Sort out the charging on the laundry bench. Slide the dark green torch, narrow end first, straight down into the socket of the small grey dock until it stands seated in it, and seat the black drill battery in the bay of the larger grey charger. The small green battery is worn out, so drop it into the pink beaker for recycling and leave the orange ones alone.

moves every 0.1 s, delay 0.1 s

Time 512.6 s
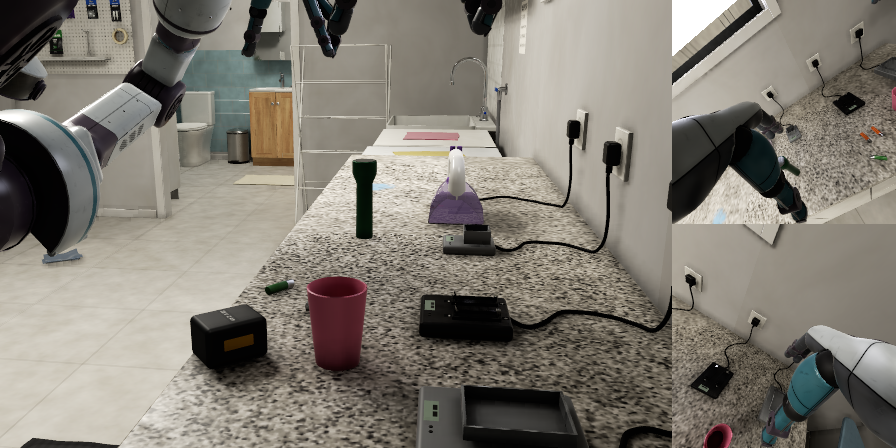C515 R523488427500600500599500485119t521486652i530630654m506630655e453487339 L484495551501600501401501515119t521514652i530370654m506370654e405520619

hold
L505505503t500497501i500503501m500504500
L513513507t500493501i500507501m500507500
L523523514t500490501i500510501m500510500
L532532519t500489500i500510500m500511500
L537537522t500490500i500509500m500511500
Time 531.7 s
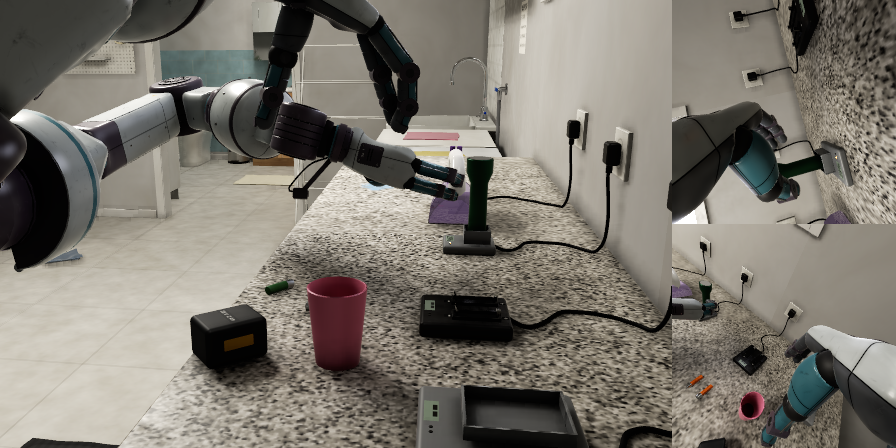C515 R500517434497599511599501515119t521486652i530630654m506630655e450508320 L543552537569547555435507575070t521487653i530397655m506397654e419527617

R464545510506485503500 L480472519478490519500
R465545509506485503500 L483473522478490519500
R465546508506486502500 L485474525478490519500
R465546508506486502500e489535480 L485474527478490519500
R466546509506486502500e488535482 L485473527478489519500
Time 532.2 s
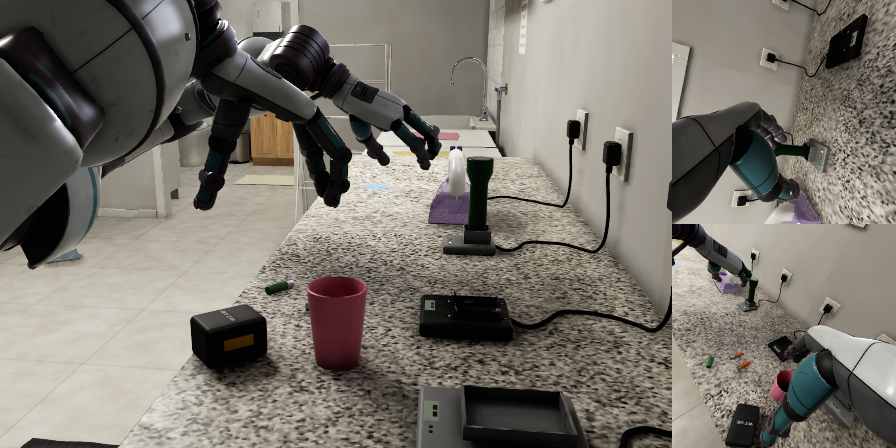C515 R481540438492598519592500539119t521486652i530630654m506630655e446526310 L533540547540583539421510561070t521487653i530397655m506397654e414531619

R470546508505489502500e490534486 L485474527478489519500
R475547507504492502500e492531490 L485475528479490518500
R484540504 L486477528479490518500
R492530503 L486478527480491517500
R498515501 L488480523485493513500
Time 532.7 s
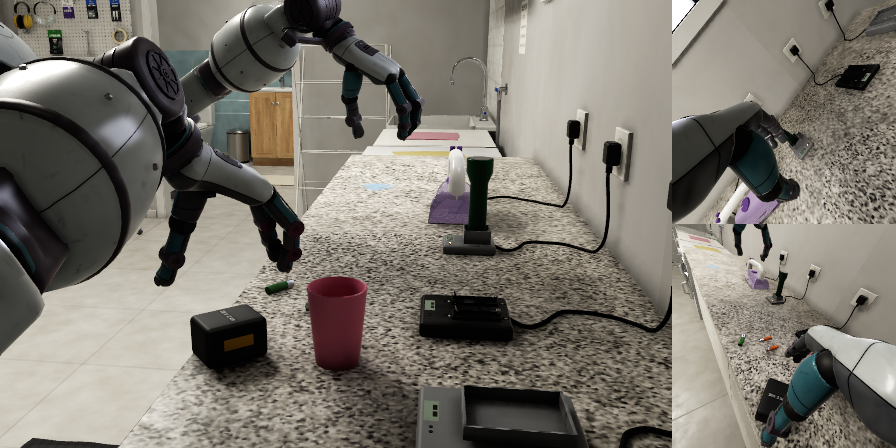C515 R471560442487597523587500550119t521486652i530630654m506630655e442540305 L523529559508599509410504544070t521487653i530397655m506397654e412530620

R500506500 L490485519491495509500
L494491511496497505500
hold
R500500500
hold
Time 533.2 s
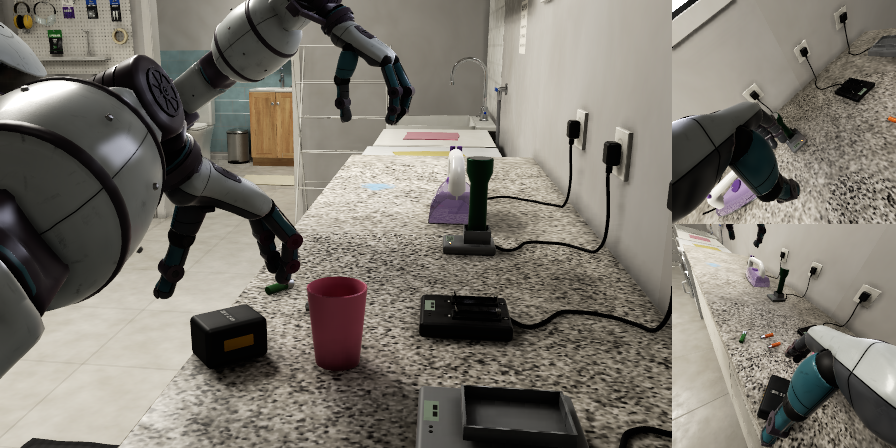C515 R471562442487597523587500550119t521486652i530630654m506630655e442541305 L520525564500600500408500540070t521487653i530397655m506397654e412530620

hold
R500509500500498500500
R501520500500497500500
R501529499
R501530499500499500500
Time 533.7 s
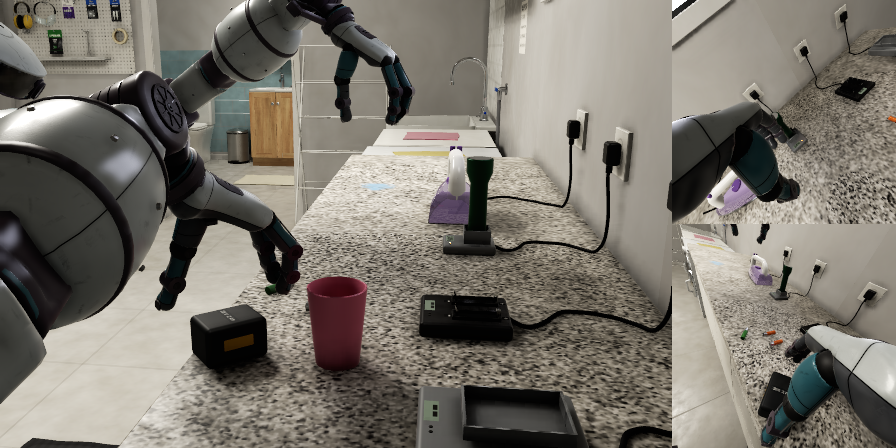C515 R471568442486597522585500552119t521486652i530630654m506630655e441545304 L520525564500600501408500540070t521487653i530397655m506397654e412530620

R500526500e496513497
R500519500
R500510500
R500504500
hold
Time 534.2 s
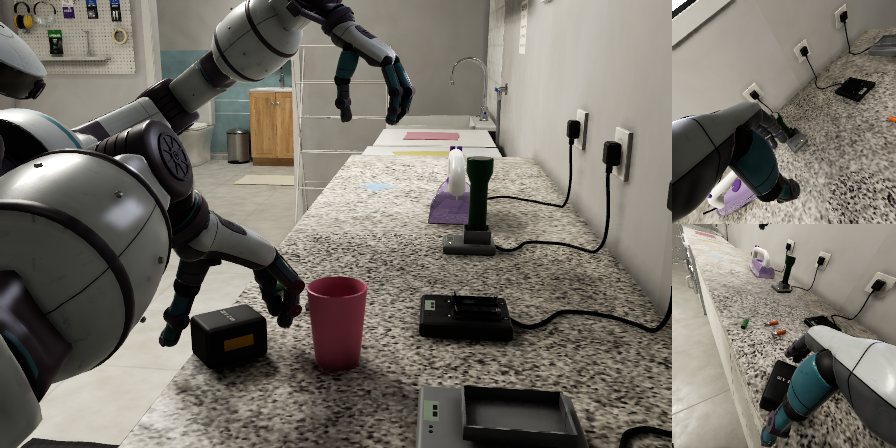C515 R471577441486597522585500553119t521486652i530630654m506630655e440550303 L520525564500600501408500540070t521487653i530397655m506397654e412530620

hold
Rt500501501i500499501m500498500
Rt500505501i500495501m500495500
Rt500508501i500492501m500492500
Rt500511501i500491500m500490500
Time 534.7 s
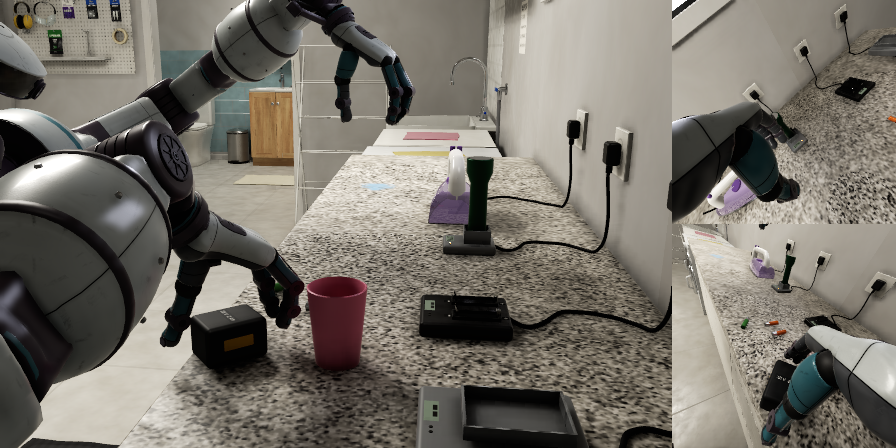C515 R471577441486597522585500553113t521490653i530621656m506625654e440550303 L520525564500600501408500540070t521487653i530397655m506397654e412530620

Rt500512501i500495499m500489500
Ri500497498m500489500
Ri500496499m500489500
Rt500501498i500493499m500489500
Rt500505499i500491500m500489500
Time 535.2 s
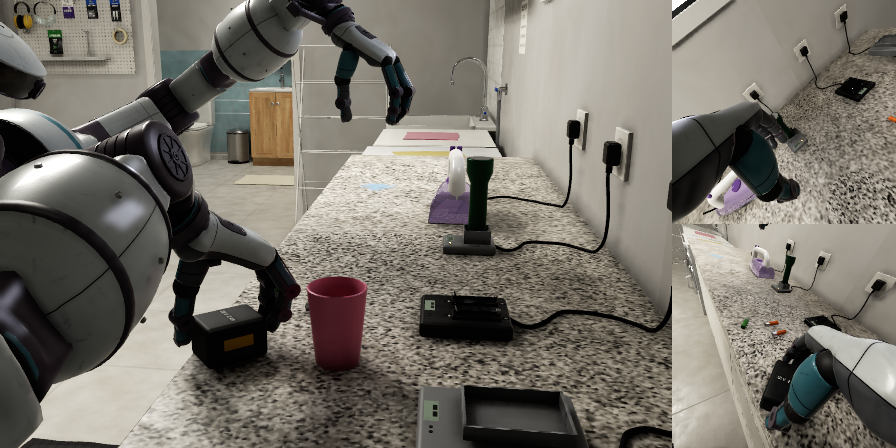C515 R471577441486597522585500553087t521503654i530612655m506608654e440550303 L520525564500600501408500540070t521487653i530397655m506397654e412530620

Rt500508500i500490500m500501500
Rt500510500i500490500m500502500
Rt500499500i500501500m500499500
Rt500509500i500496500m500493499
Rt501519500i500489500m500490499
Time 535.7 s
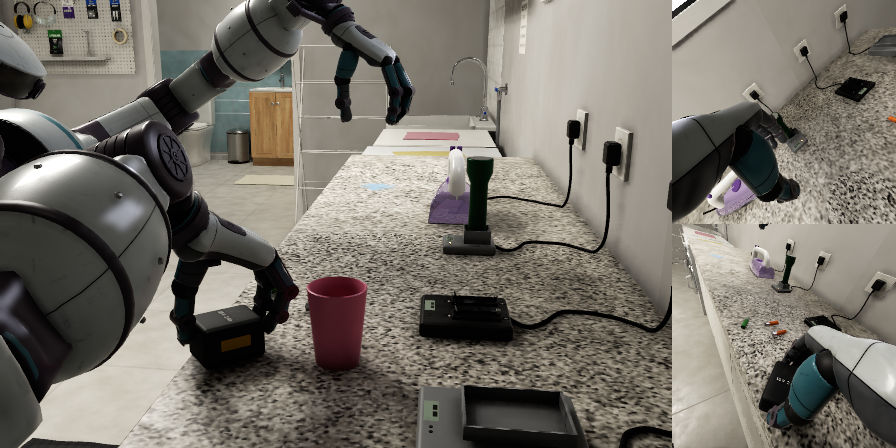C515 R471577441486597522585500553077t521507653i530605655m506605655e440550303 L520525564500600501408500540070t521487653i530397655m506397654e412530620

Rt501527499i500483499m500490499
Rt501526498i500485499
Rt501527497i500484498m500489498
hold
hold
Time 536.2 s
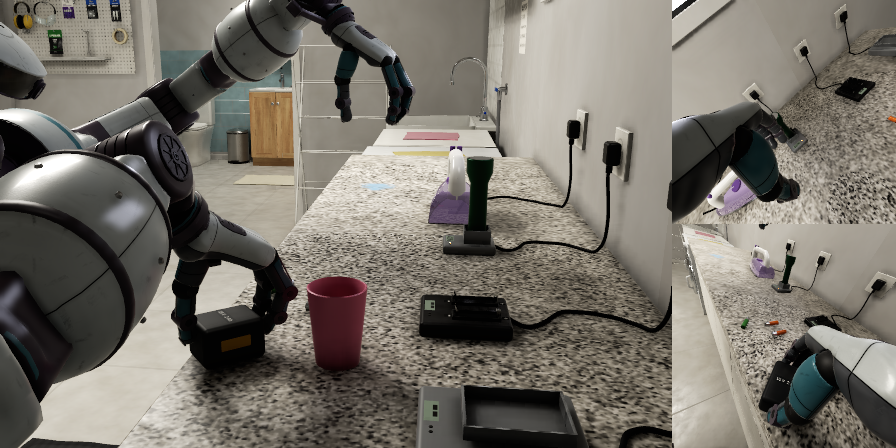C515 R471577441486597522585500553074t521509653i530603655m506604654e440550303 L520525564500600501408500540070t521487653i530397655m506397654e412530620

R500500500
R500494500
R500482500
R502467499
R505452497500501500500e503473502
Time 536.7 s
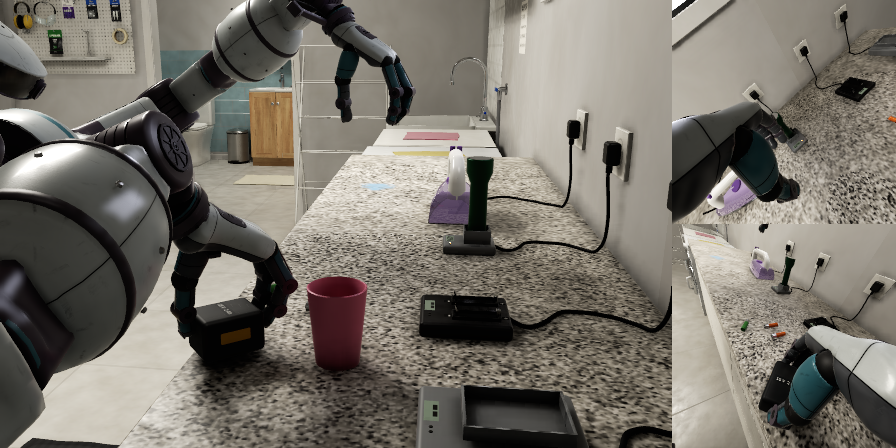C515 R471571441486597522585500553074t521509653i530603655m506603654e441547304 L520525564500600501408500540070t521487653i530397655m506397654e412530620

R511446492500504500500e500467502
R518446487499508500500
R526452481500511500500
R532459476500512500500
R538468471500512500500
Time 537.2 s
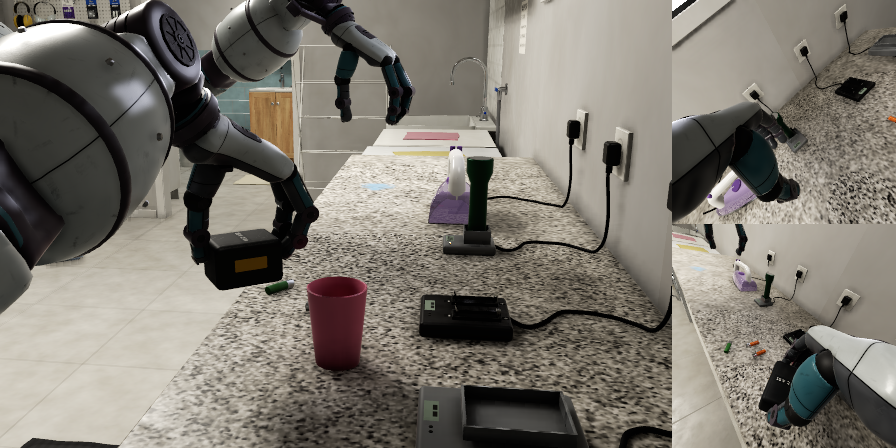C515 R481546434489597524592500540074t521509653i530603655m506603654e440534304 L520525564500600501408500540070t521487653i530397655m506397654e412530620

R542475469499512500500e492489495
R545483468499512499500e493493496
R546488467499513499500e494496496
R546493466500513499500e496500498
R547496466500512499500e497501498
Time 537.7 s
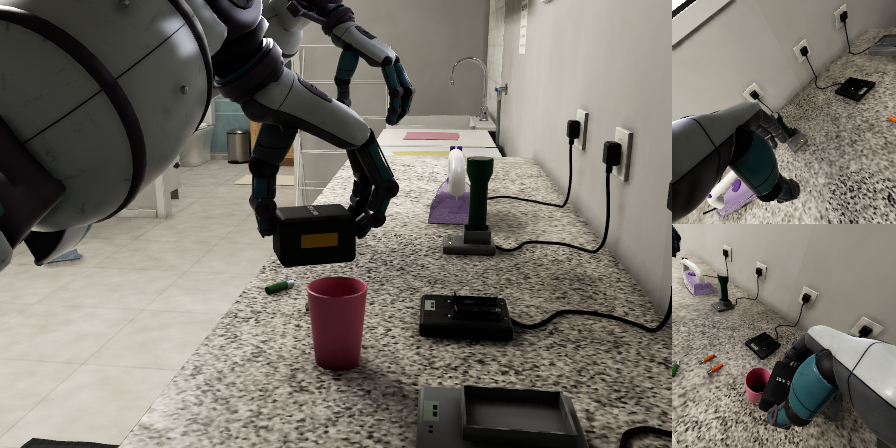C515 R504538418494597525598500520074t521509653i530603654m506603654e437531302 L520525564500600501408500540070t521487653i530397655m506397654e412530620

R547500465500512499500e499504499
R547502466499512499500e501504500
R547505466499513499500e502503501
R546508467499513499500e503502502
R545515468499513499500e502506500
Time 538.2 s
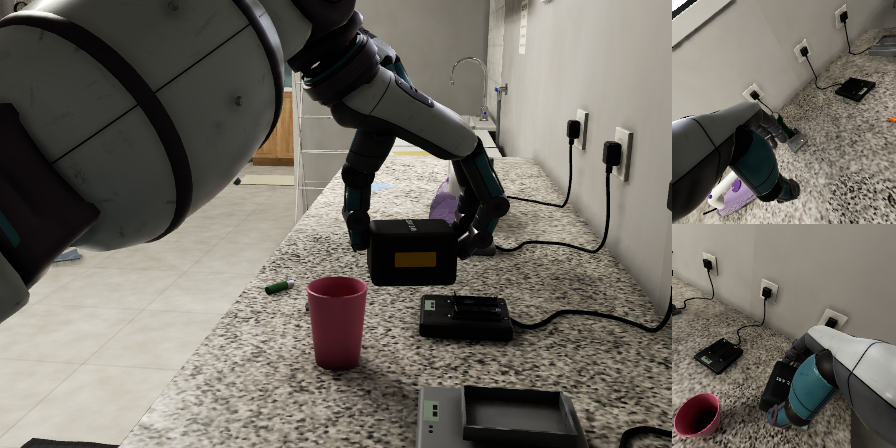C515 R527539401500597526600501499074t521509653i530603654m506603654e437533302 L520525564500600501408500540070t521487653i530397655m506397654e411530620

R543520469499512499500
R538529473499510499500
R531537478500506499500
R520539485
R510534492 L499500500
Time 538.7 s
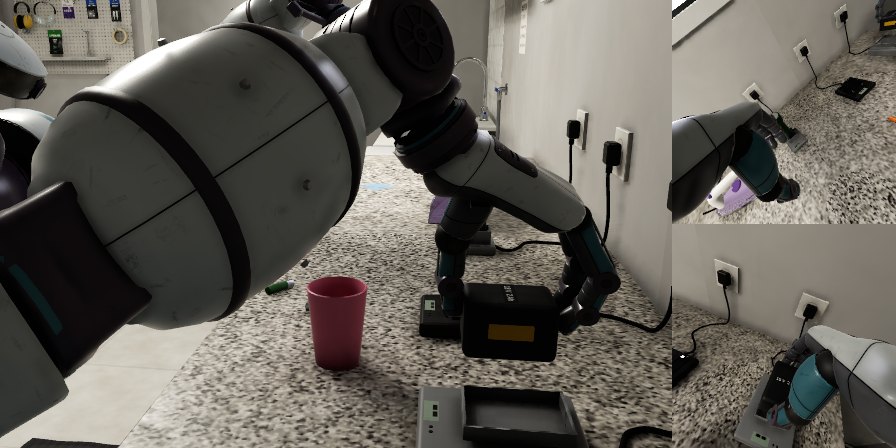C515 R545554388503597526599501486074t521509653i530603654m506603654e438540302 L520525564500600501408500540070t521487653i530397655m506397654e412530620

R503522498
hold
R499501501
Rt503527498
hold
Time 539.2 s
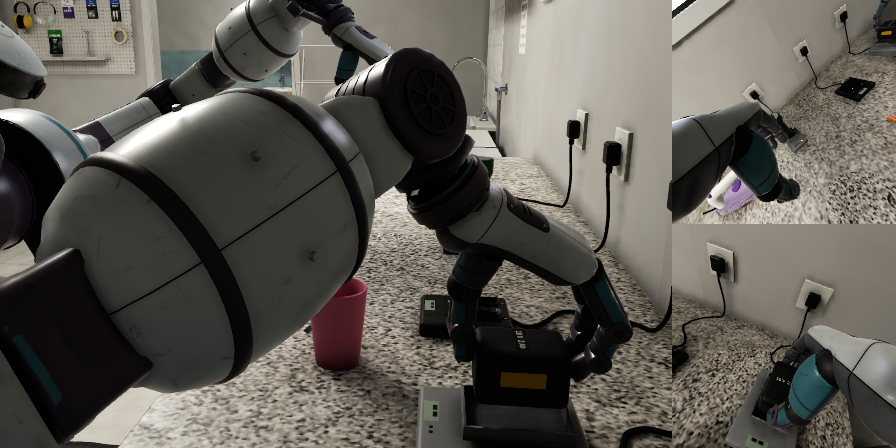C515 R546560388504597526599500486074t521509653i530603654m506603654e437543301 L520525564500600501408500540070t521487653i530397655m506397654e412530620

R500500500
R499506501500499500500
R499512501
R499516500500499500500
R500515500
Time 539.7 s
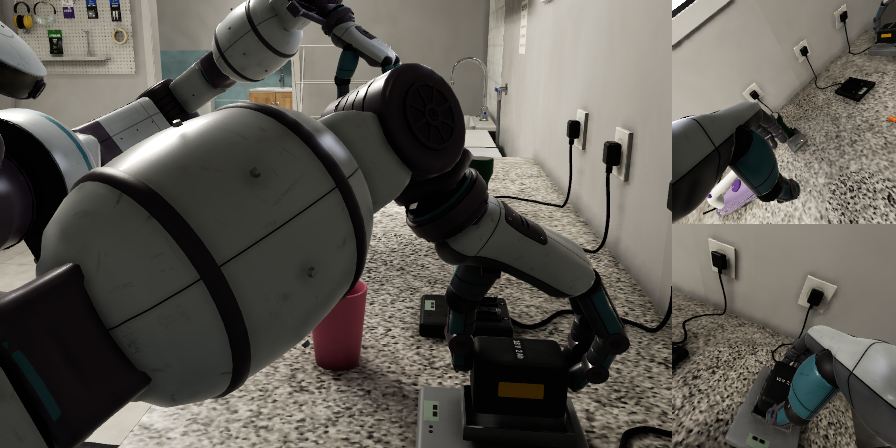C515 R546565388504597526599500487074t522509653i530603654m506603654e437545301 L520525564500600501408500540070t521487653i530397655m506397654e412530620

R500512500
R499508500e497500498
R499504499
Rt500527498
hold
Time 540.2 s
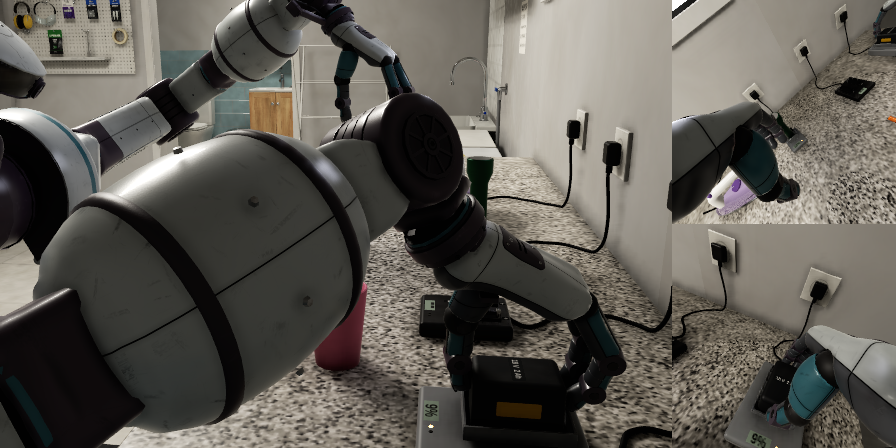C515 R545568388504597526599500487074t523509653i530603654m506603654e436546300 L520525564500600501408500540070t521487653i530397655m506397654e411530620

hold
R500504500t500513500i500492500m500495500
Rt500501500i500501500m500500501
Rt500499500m500501500
hold
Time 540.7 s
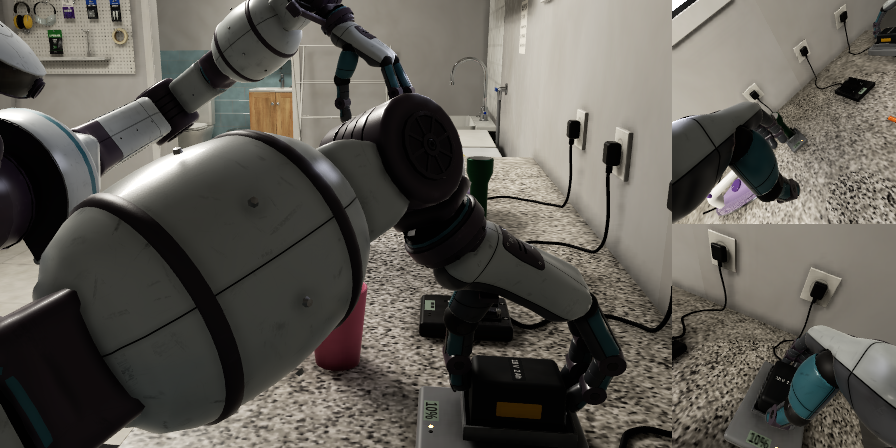C515 R545568388504597526599500487077t523507653i530605654m506605655e436546300 L520525564500600501408500540070t521487653i530397655m506397654e412530620

Rt500499500i500501500m500501499
Rm500501500
Rt500496500i500505500m500505500
Rt499492500i500509500m500509500
Rt499490500i500511500m500512500
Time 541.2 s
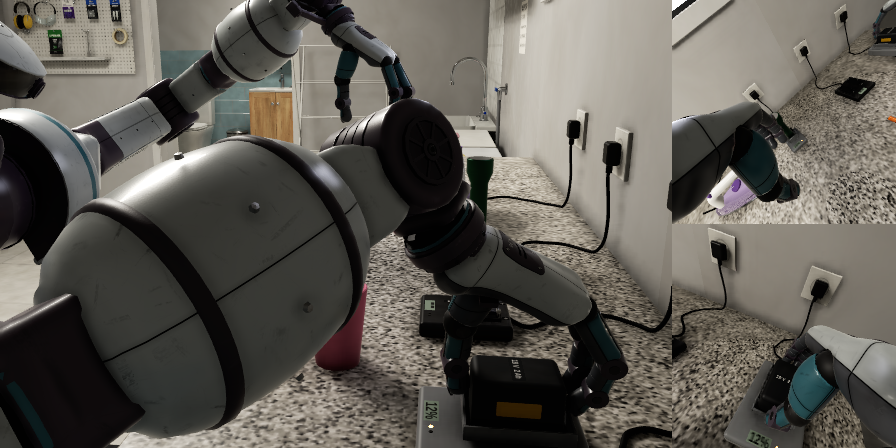C515 R545569388504597526599500487087t523502653i530610655m506610654e436546300 L520525564500600501408500540070t521487653i530397655m506397654e412530620

Rt499492500i500510500m500510500
Rt500497500m500506500
hold
Rt500501500
hold
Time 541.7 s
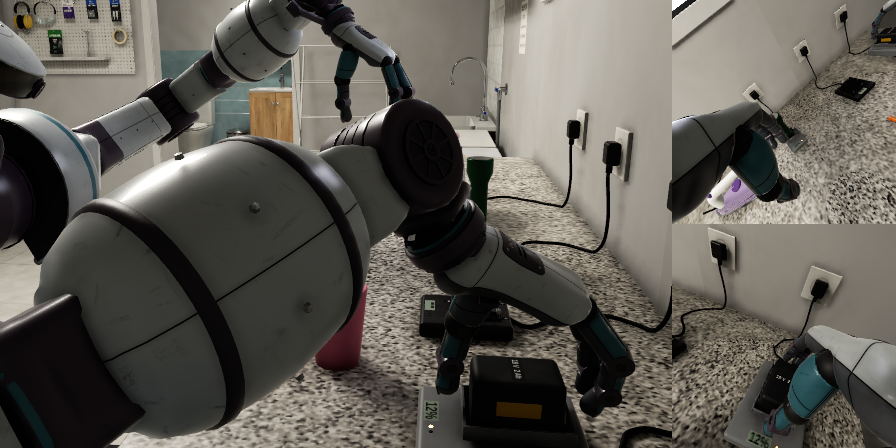C515 R545569388504597526599500487104t522496653i530620655m506620654e436546300 L520525564500600501408500540070t521487653i530397655m506397654e412530620

hold
R500493500
R500484500
R500475500
R500472500
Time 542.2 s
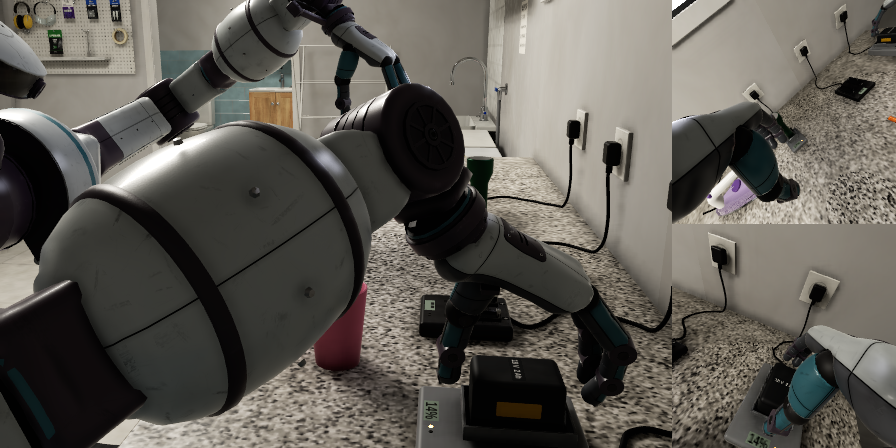C515 R545563388504597526599500487104t522496653i530620655m506620654e436544300 L520525564500600501408500540070t521487653i530397655m506397654e412530620

R500474500
R501480501
R500489500
hold
R500500500
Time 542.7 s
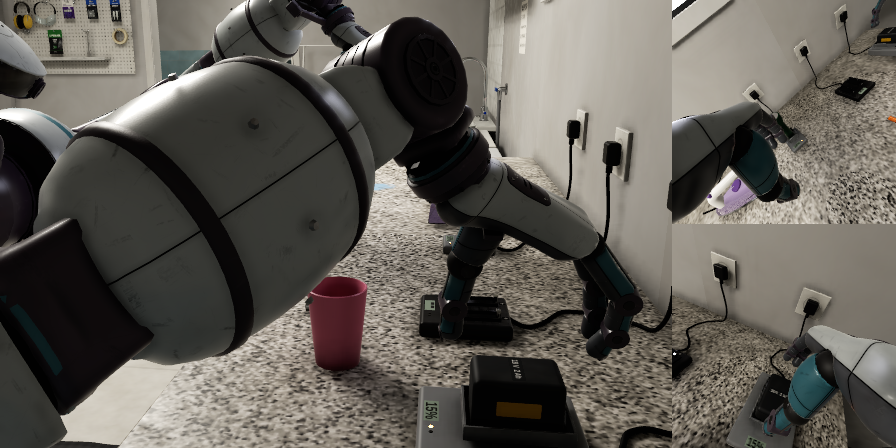C515 R545555388504597526599500487104t522496653i530620655m506620654e438541302 L520525564500600501408500540070t521487653i530397655m506397654e412530620

hold
hold
Rt500499500m500499500
Rt500497500i498503500m500485499
Rt500494499i495506499m501452479
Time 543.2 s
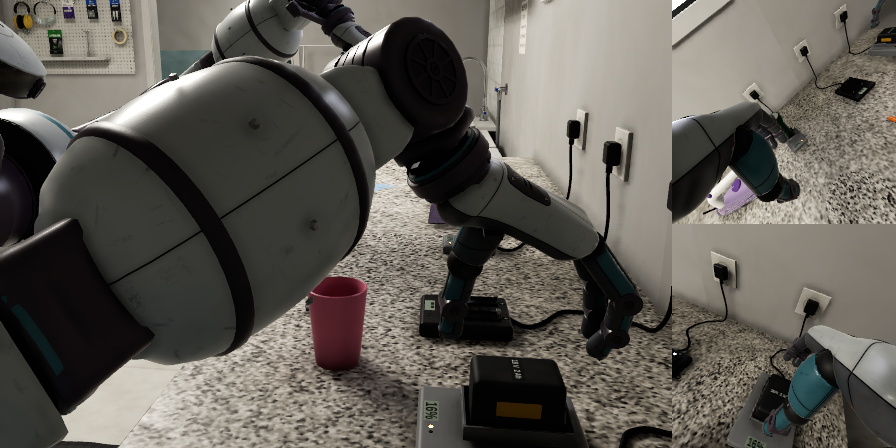C515 R545555388504597526599500487104t522495653i530621655m506616654e438541302 L520525564500600501408500540070t521487653i530397655m506397654e412530620

Rt500493499i493508499m502443456
Rt500493499i494506499m503457444
hold
Rm501495483
Rm500499495
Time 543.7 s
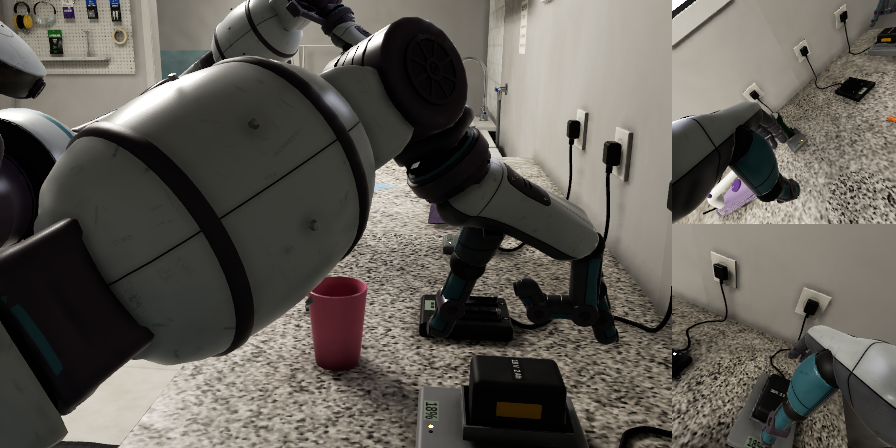C515 R545555388504597526599500487085t522486652i522629653m509555595e438541302 L520525564500600501408500540070t521487653i530397655m506397654e412530620

hold
R497498505500501500500t500503501i500496501
R491494514500502500500t500507501i500493501
R483493527499505500500t500510501i500491501
R476495539499508501500t499510500i499493499e513486511
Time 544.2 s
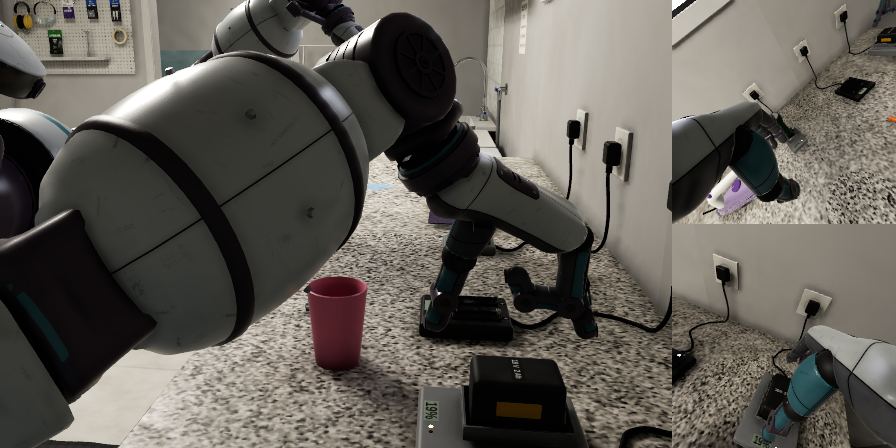C515 R542554393505597525599500484072t522493653i522617656m508555593e439539303 L520525564500600501408500540070t521487653i530397655m506397654e411530620

R472498547499510501500t499510500i499495498
R469500551499510501500t500510500
R469501551499510501500t500511500i500496499
R469500551499510501500t500510499i500493500
R469500551499510501500t500510494i500491496
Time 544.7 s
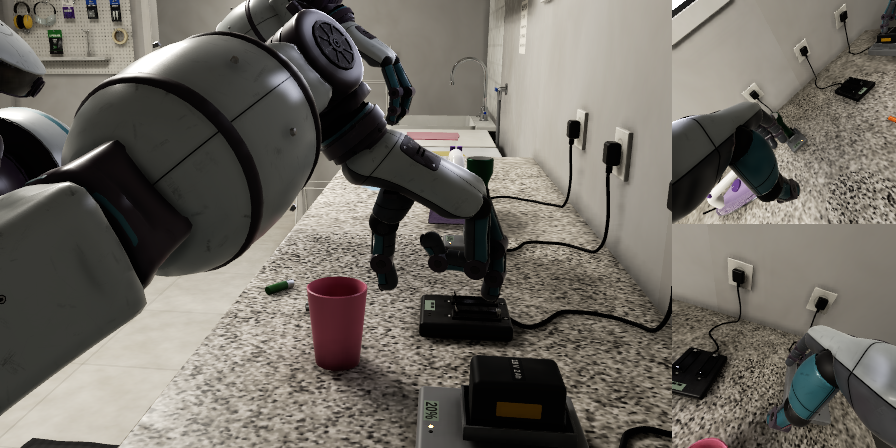C515 R527553417508597523594500466052t521509653i521608655m508555593e450533313 L520525564500600501408500540070t521487653i530397655m506397654e411530620

R469500552499510501500t502511486i501490490
R469500552498510501500t503511482i502490485e533476542
R469500552498510501500i503491485e526457545
R469499552499510501500t501506493i503491491e519443548
R468498552499510501500t500506498i501497496e514437552
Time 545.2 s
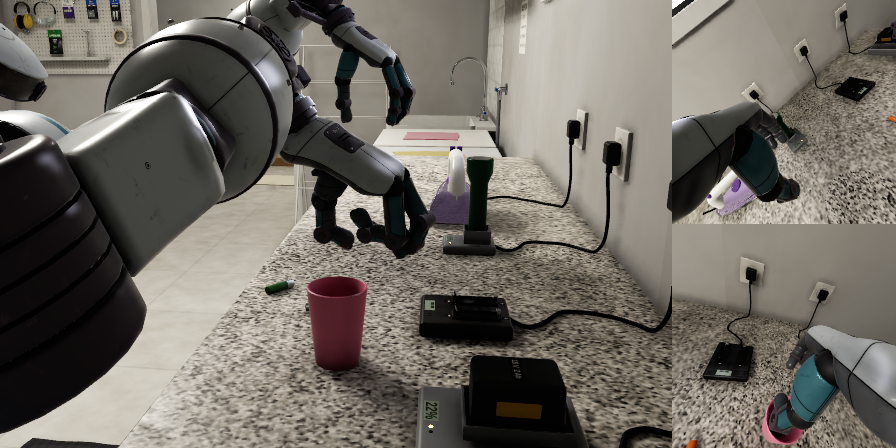C515 R512554443512597520586500450028t524525634i525591636m508555593e464517333 L520525564500600501408499540070t521487653i530397655m506397654e412530620

R468499551499510501500t500503499i501497499e514446556
R468502550499511501500i500497500e518464560
R470503551499511502500e515466565
R470505551499510502500i500499500e509463568
R469507551499510501500t500503500i500498499m500499499e508471568
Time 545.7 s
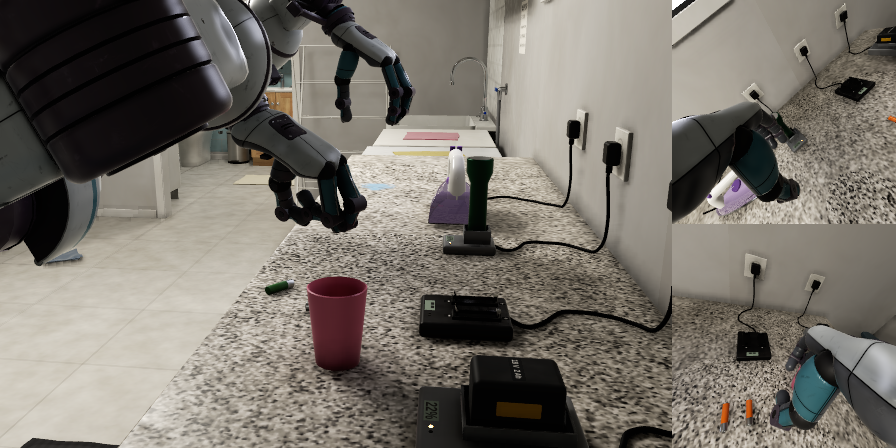C515 R496555468514598516575500434023t524528633i525587635m508555593e471494364 L521525564500600501408499540070t521487653i530397655m506397654e412530620

R468511550499510501500t500501500i500500499m500499500e510485569
R470518548499510501500i500499500e509492568
R474525545500509501500t500501500i500501500e504493567
R477533539500507501500t500501500e505502557
R482541529500504500500i500501500
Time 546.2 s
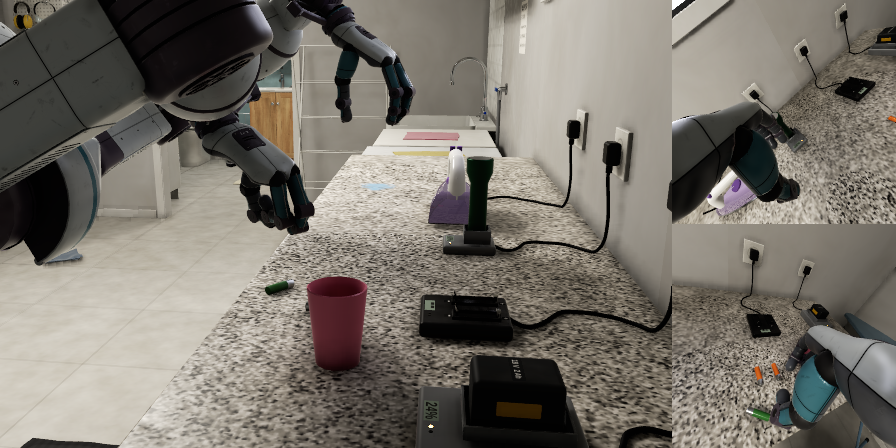C515 R482565491516598513564500423020t524530633i525586635m508554593e474490397 L520525564500600501408499540070t521487653i530397655m506397654e412530620

R489542517
R495536507
R499523502
hold
R499502500
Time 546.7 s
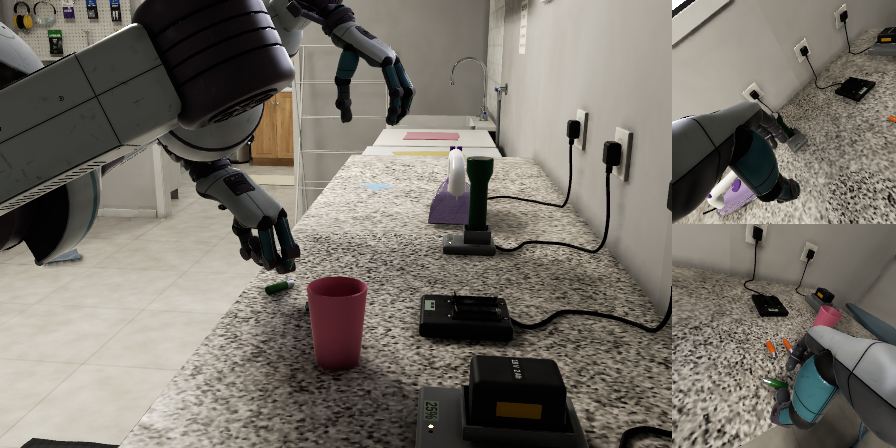C515 R479580496516598513563500422020t524530633i525587635m508554593e477496406 L520525564500600501408500540070t521487653i530397655m506397654e412530620

hold
hold
R506506500500502501500
R511512501500503501500
R510517501
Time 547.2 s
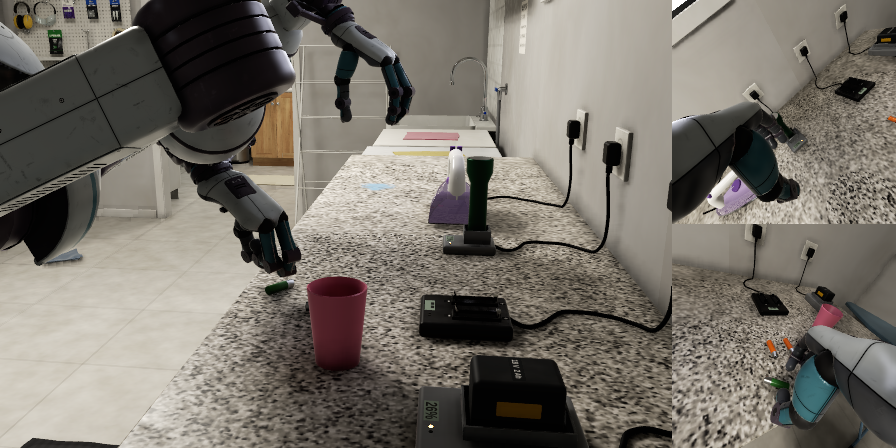C515 R481582496516598512561500421020t524530633i525587635m508554593e478498407 L520525564500600501408500540070t521487653i530397655m506397654e412530620

R505517501e508519501
R501515500e509523501
R500511500e508521500
R500506500e505514500
Re502506500
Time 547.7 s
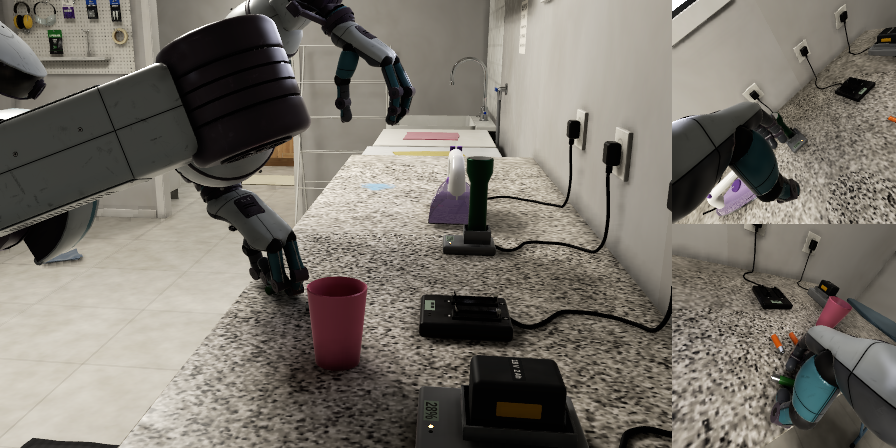C515 R482588496516598512561500420020t524530633i525587635m508554593e482507407 L520525564500600501408500540070t521487653i530397655m506397654e412530620

hold
hold
hold
R500501500t500503500i500497500
R500502500t500505500i501496500
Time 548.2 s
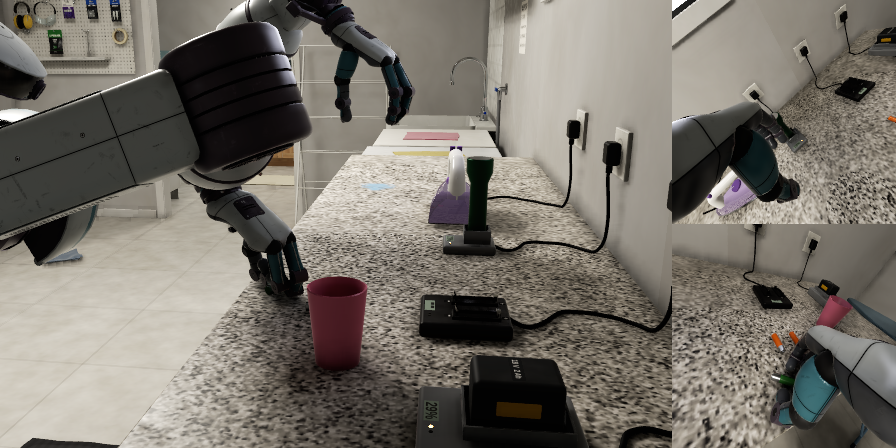C515 R482588496516598512561500420019t524531633i525586635m508554593e482508407 L520525564500600501408500540070t521487653i530397655m506397654e412530620

R500502500i501496500
Ri500496501
Ri500496501
Ri500496500
R500502500t499502500i500495500
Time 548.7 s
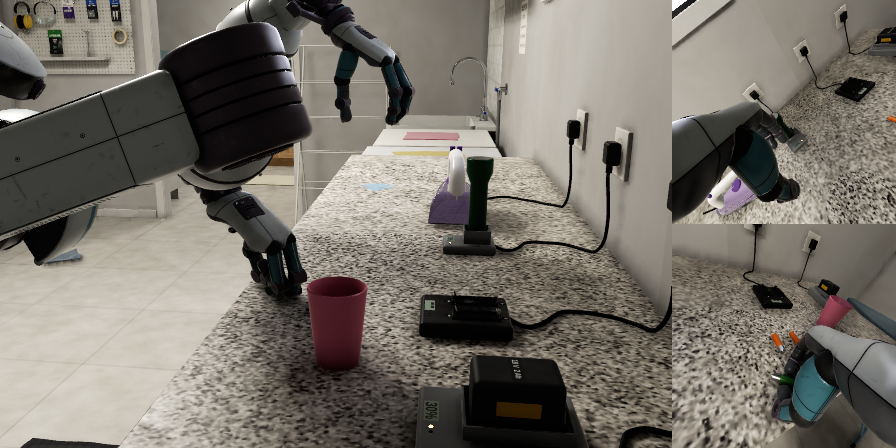C515 R482588496516598512561500420011t525535633i526580635m508554593e482508407 L520525564500600501408500540070t521487653i530397655m506397654e412530620

Rt499503500i500495500
Ri501496501
Rt500503501i501496501
Ri500495500
Rt500503500i500495500
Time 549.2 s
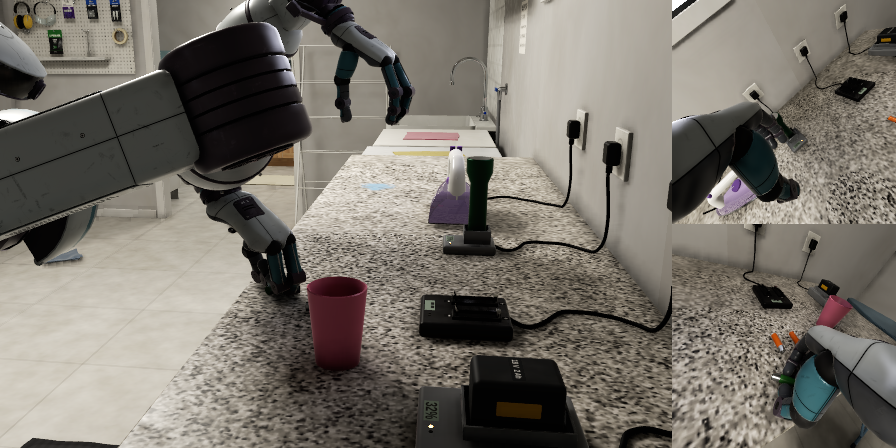C515 R482588496516598512561500420005t524539633i527574636m508554593e482508407 L520525564500600501408500540070t521487653i530397655m506397654e412530620

Rt500504500i500495500
Ri500498500
Rt500501500i500499499
Rt500502499i500497498m500500497
Rt500504498i501495497m500499496
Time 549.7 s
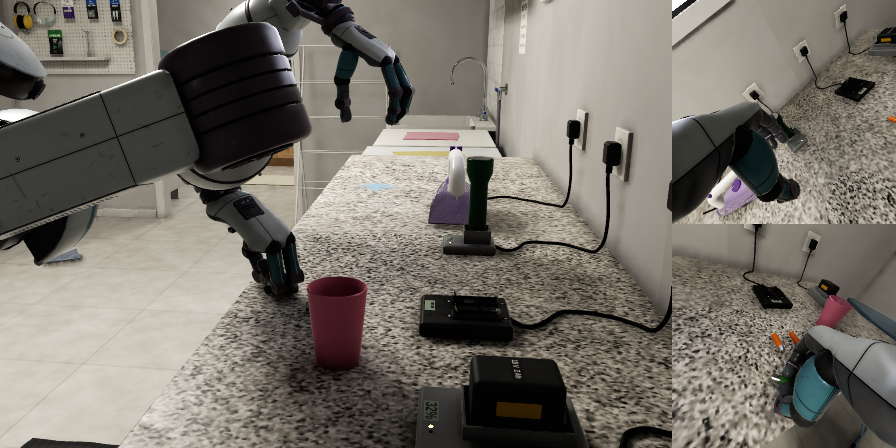C515 R482588496516598512561500420001t524541633i527570635m508554592e482508407 L520525564500600501408500540070t521487653i530397655m506397654e412530620

R500499500m500500496
R500492500t501505499i501495498m500500496
R501481500i501495498m500500496
R500469499m500500496
R500457499t500504499i500496499m500500496e490474493
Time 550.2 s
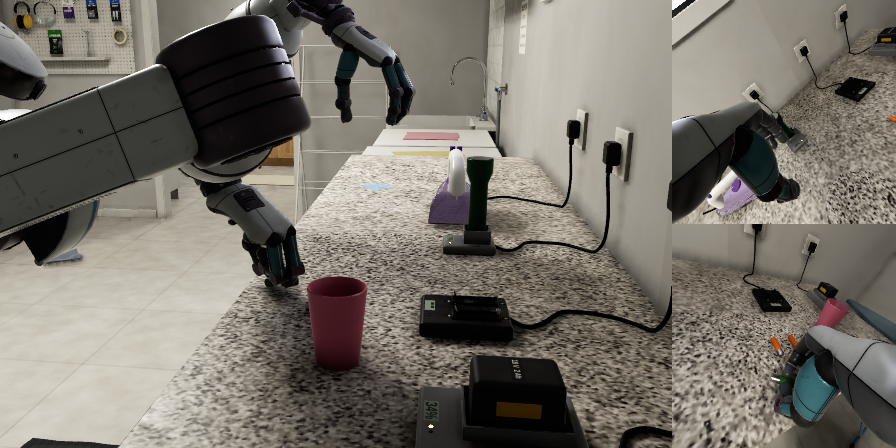C515 R482582496516598512561500420000t524541633i527569635m509554585e481504406 L520525564500600501408500540070t521487653i530397655m506397654e412530620

R501447498t500502499i500497499m500500496e480454491
R503441495497497501500m500501498e477450487
R504439492493492504500e472448486
R506442487490488506500m500501501e471452483
R509444482489486507500e475462479
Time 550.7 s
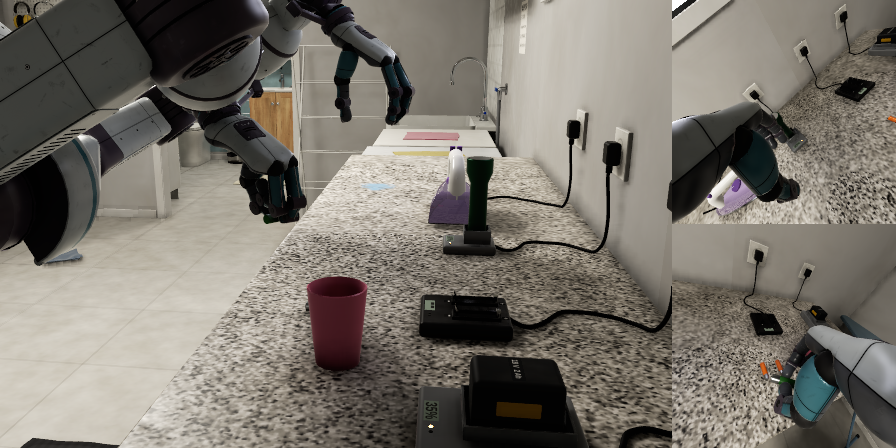C515 R484554493511599506568497427001t524541633i527569636m509555582e469481400 L520525564500600501408500540070t521487653i530397655m506397654e412530620

R511449474488486507500e483476473
R515455465488486507500t501503499e488486466
R518465457488486507500t501504499i501496498m500500499e490492461
R520476452488485507500m500500498e491498456
R520487448488485507500t501505498i501495497m500501497e493503455
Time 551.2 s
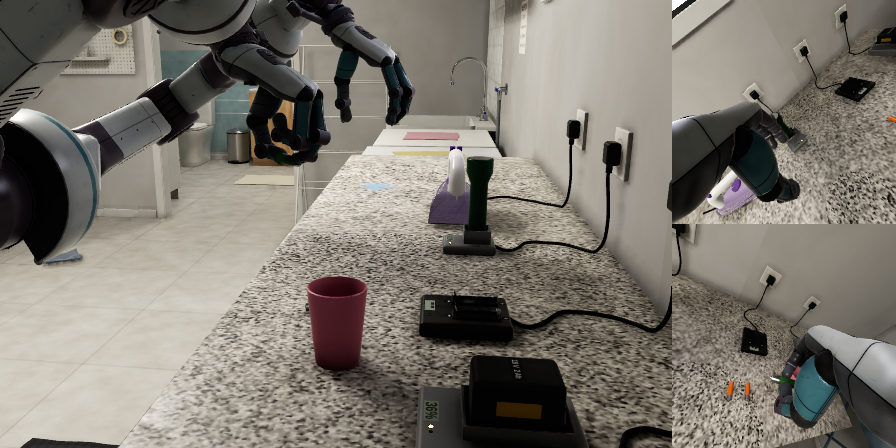C515 R490533474499599486585493447001t524541633i527569636m509555582e462474382 L520525564500600500408500540070t521487653i530397655m506397654e412530620

R521496446488486507500e494507454
R521505446488486507500t501506498e495510455
R520513447488486506500i501494498m500500499e495513457
R519521450488486506500e496516461
R517531455488486507500e499519466
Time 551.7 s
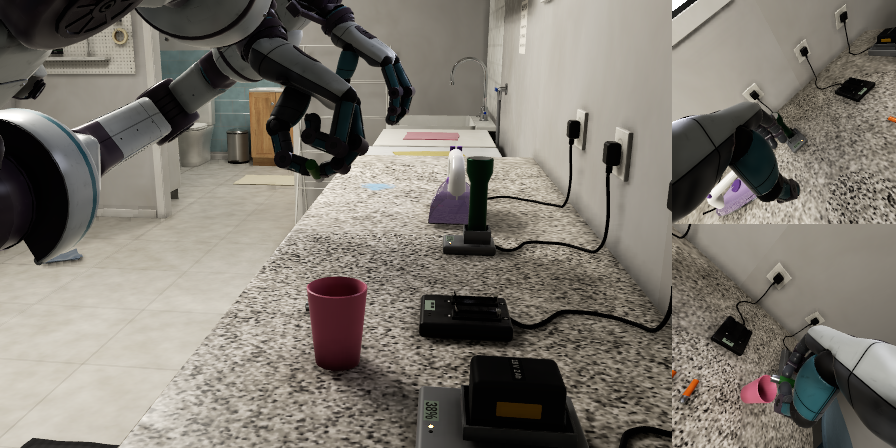C515 R500536447494594465596496471001t525541633i527569636m509556579e460479360 L520525564500600500408500540070t521487653i530397655m506397654e412530620

R514541465490488506500
R510549475492491504500
R505548486495495502500
R502538494i501495497
R500523499500499500500t500505498
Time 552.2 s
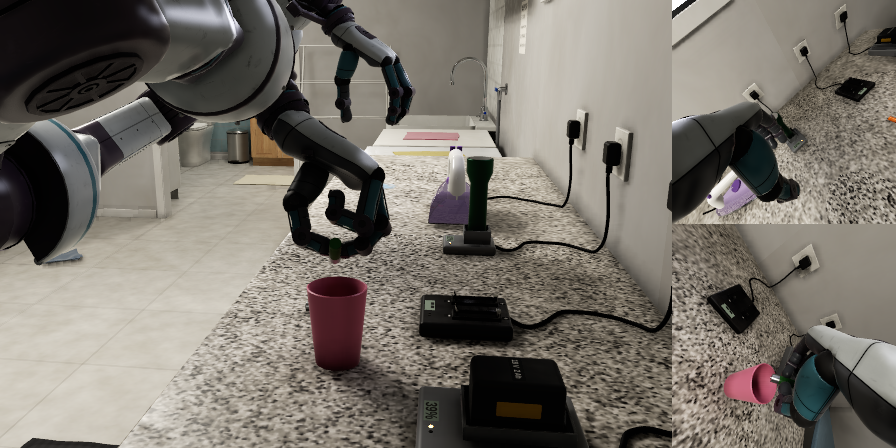C515 R505557434493588453599500484001t525541633i527569636m509556579e463490352 L520525564500600501408500540070t521487653i530397655m506397654e412530620

R500511500t500503499i500497498
Rm500500502
Rm500499503
Rm500499503
Rt500502499i500498499
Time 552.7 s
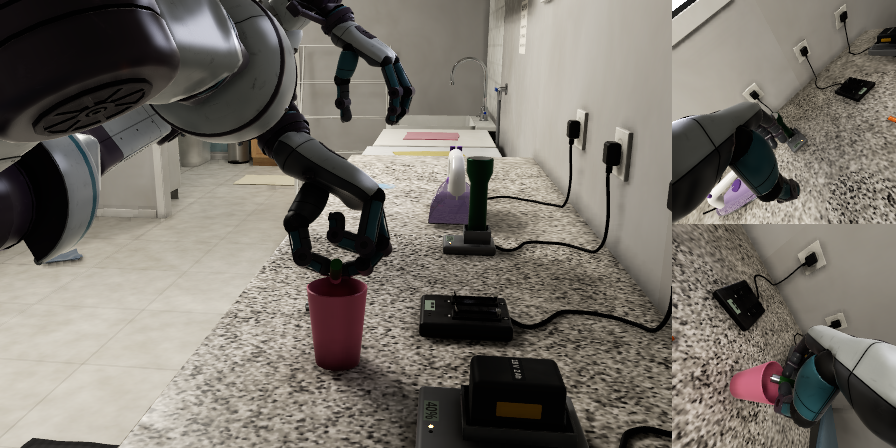C515 R505560434493588454599500485001t524541633i527569636m509555582e464492352 L520525564500600501408500540070t521487653i530397655m506397654e412530620

Rt500501500i500499500m500501499
Rt500499500i500501500
hold
Rt500499500m500500499
Rt500499500i500501500m500499500
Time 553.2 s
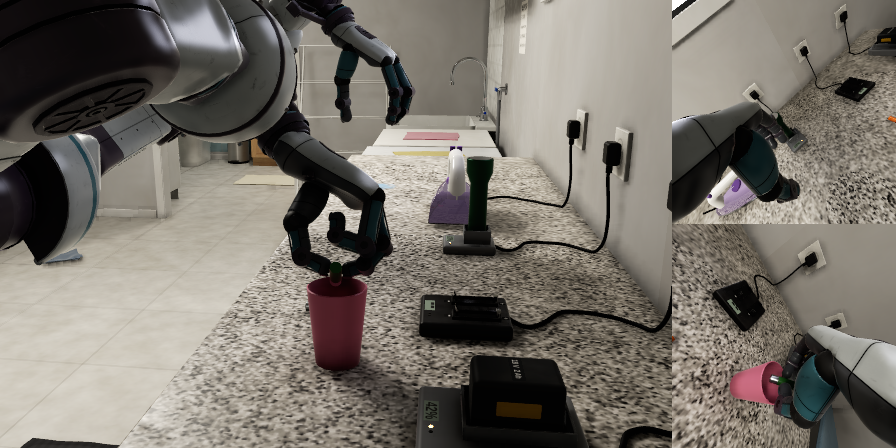C515 R505560434493588454599500485003t524540634i527570636m509556581e464492352 L520525564500600501408500540070t521487653i530397655m506397654e412530620

Rt500496500i499507500m500499505
Rt500493499i499510499m500499508
Rt500491500i498511499m500499509
Rt500494500m500500506
Rt500498500m500500504
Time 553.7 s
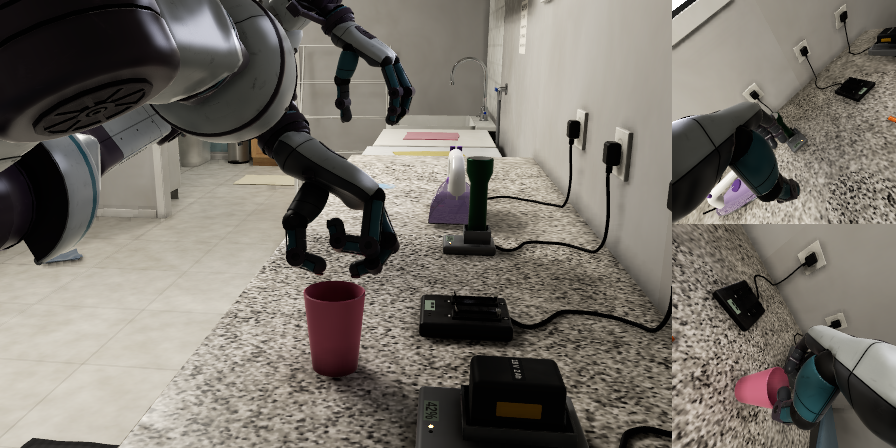C515 R505560434493588454599500485017t524531633i526583635m509554590e464492352 L520525564500600501408500540070t521487653i530397655m506397654e412530620

Rt500501500i500501500
Rt500502500
Rm500500501
hold
hold
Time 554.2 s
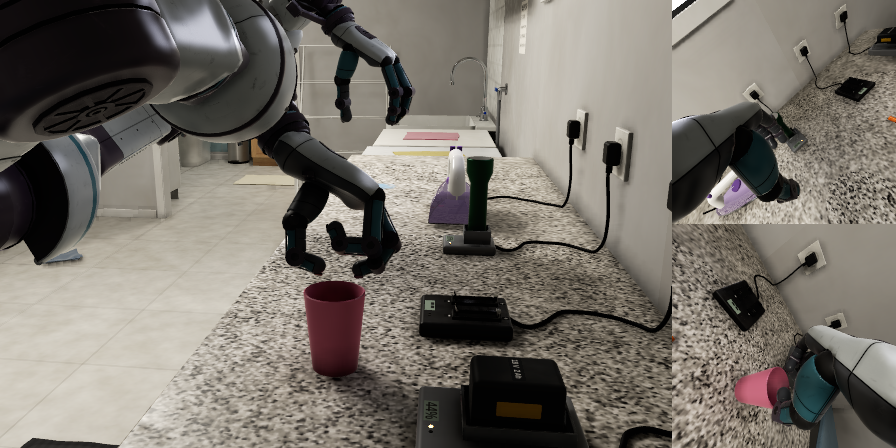C515 R505560434493588454599500485016t524533633i526583635m509554593e464492352 L520525564500600501408500540070t521487653i530397655m506397654e412530620

R500490500t500496500i499504500
R500478499t500493500i499507500
R501469496503500499500t500493500i499507500e486486490
R502467491507500499500
R503469484513500498500
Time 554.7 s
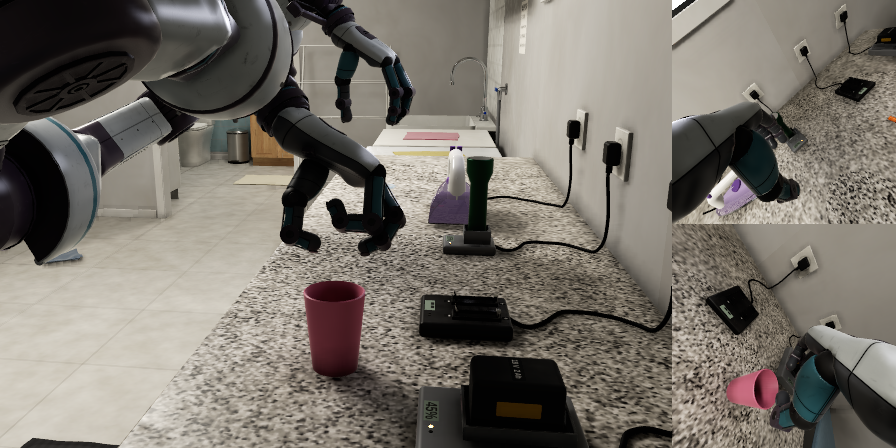C515 R505550433494590457599500485027t524526633i525591635m509554593e459488348 L520525564500600500408500540070t521487653i530397655m506397654e412530620

R505473479516501497500
R506477476518500497500
R506479476518500497500
R506480476518500497500
R506483477517500498500
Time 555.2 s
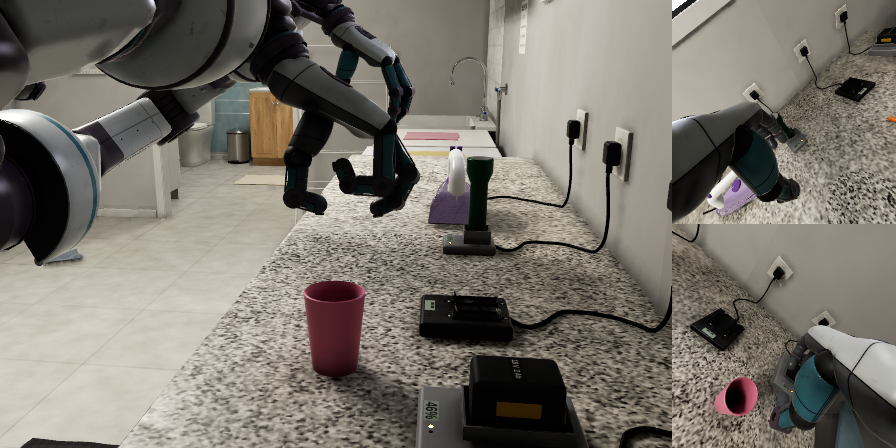C515 R508538423499599485599499485027t524525633i525591635m509554593e448495326 L520525564500600500408500540070t521487653i530397655m506397654e412530620

R505486481514500498500
R504491486510500499500e488517479
R502495493e495511489
Re499505496
hold
